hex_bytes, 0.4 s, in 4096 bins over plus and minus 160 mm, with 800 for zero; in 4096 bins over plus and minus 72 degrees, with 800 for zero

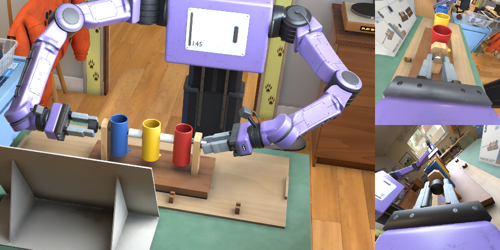R -205 933 1483, 99 0 -17, -15 50 -85, 31. L 122 934 1426, -91 38 17, 18 0 98, 27. Base. Camera 1066, 4 52 85, 100 -7 0

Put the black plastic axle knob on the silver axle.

8057FC859800800800C5F800800800800800800D1B800800800
